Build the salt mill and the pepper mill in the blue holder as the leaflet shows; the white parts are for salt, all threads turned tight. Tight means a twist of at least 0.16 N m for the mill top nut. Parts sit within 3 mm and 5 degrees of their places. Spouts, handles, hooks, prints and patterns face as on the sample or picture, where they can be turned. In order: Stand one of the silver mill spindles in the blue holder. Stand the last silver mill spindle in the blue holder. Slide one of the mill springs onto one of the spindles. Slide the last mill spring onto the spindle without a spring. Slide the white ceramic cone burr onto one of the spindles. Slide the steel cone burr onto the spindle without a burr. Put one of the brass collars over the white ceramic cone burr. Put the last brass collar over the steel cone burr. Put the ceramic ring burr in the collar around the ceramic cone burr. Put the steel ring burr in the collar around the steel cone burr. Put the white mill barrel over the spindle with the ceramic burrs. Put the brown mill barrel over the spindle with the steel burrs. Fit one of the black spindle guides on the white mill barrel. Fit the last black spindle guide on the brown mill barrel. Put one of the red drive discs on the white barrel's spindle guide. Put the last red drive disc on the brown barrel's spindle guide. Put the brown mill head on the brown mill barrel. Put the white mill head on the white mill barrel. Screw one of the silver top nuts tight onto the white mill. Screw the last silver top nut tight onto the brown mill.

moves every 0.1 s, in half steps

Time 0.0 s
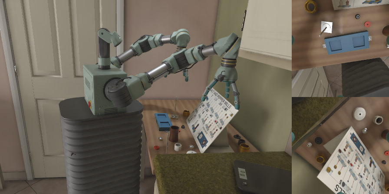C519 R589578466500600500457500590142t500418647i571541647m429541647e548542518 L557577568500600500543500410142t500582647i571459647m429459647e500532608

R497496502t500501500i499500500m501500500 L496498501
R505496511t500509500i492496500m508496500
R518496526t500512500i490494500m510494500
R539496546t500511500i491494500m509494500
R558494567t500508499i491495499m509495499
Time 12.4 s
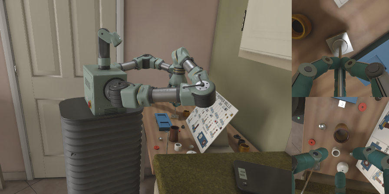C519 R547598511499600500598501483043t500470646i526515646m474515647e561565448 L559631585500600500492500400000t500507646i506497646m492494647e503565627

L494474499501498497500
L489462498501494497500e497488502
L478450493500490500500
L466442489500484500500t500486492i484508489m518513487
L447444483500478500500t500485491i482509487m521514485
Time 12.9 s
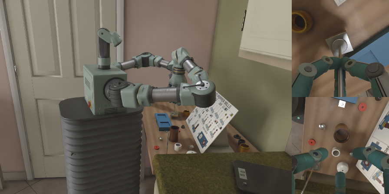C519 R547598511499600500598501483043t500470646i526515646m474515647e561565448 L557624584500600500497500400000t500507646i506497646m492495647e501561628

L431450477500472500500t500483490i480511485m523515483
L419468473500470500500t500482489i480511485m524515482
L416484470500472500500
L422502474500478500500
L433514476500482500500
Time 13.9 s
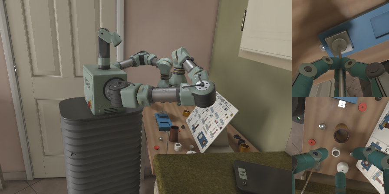C519 R547598511499600500598501483043t500470646i526515646m474515647e561565448 L536621576501600500521500402000t500507646i506497646m492495647e496560634

hold
L496498501
L496500501499498503500
L494502502499496503500
L493504500
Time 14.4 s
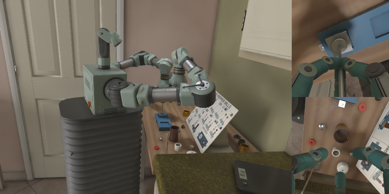C519 R547598511499600500598501483043t500470646i526515646m474515647e561565448 L536622576500600500521500402000t500507646i506497646m492495647e496561634

L491506501500496500500
L491506501500496500500
L493504500500496500500t499482489i480509485m523516482
L494504499
L496504501
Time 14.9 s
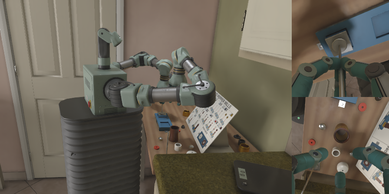C519 R547598511499600500598501483043t500470646i526515646m474515647e561565448 L535623576499600500524500403000t500507646i505497645m492495647e496562634

L496506501
L496506501
L497506499
L498508501
L498508501
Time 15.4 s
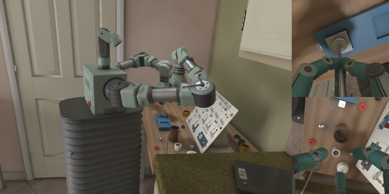C519 R547598511499600500598501483043t500470646i526515646m474515647e561565448 L535625576499600500524500403000t500507646i505497645m492495647e497563634

L497510502
L496508501
L496508501t499482489i481509486m523517481
L497506499t499482490
L497508499t499482490
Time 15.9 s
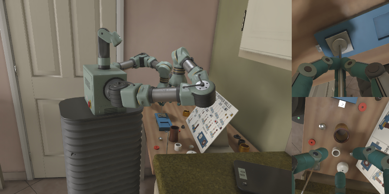C519 R547598511499600500598501483043t500470646i526515646m474515647e561565448 L535627576499600500524500403000t500507646i506497645m492495647e497564634

L496496501t499482490m523517482
L496496501t499483489
Lt499483489
Lt499482489i480509487
Lt499483490
Lt499483490
Lt499490495i489505493m513510491
Lt500499499i499501499m501501499
Lt500501500i501499500m499499500
Lt500502500i502499500m498499500
Lt500503500i503498500m497499500
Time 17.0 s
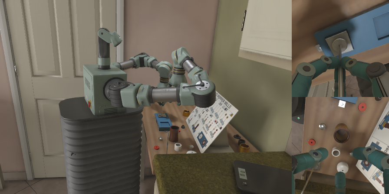C519 R547598511499600500598501483043t500470646i526515646m474515647e561565448 L535627576499600500524500403004t500509647i508495646m490493647e497564634

Lt500508500i506496500m494497500
Lt500509500i507496500
Lt500506500i507496500
Li503498501
hold
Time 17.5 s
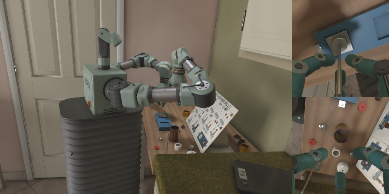C519 R547598511499600500598501483043t500470646i526515646m474515647e561565448 L535627576499600500524500403020t500518647i516491647m484491647e497564634

L497488499m500500499
L497464499
L497434499501500497500
L496402501
L499390503
